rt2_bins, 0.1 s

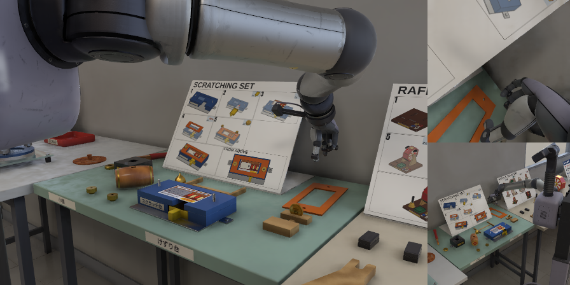R 616 -339 88, -1 0 -100, 96 -28 -1, 31, tips 12 9 93, 13 68 92, 5 37 61, -8 34 54. Base. Camera -290 -397 315, 92 34 -20, 34 -94 -2

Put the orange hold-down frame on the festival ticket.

0 135 126 122 128 128 129 159 128 128 128 128 128 128 128 128 128 128 128 128 128 128 128
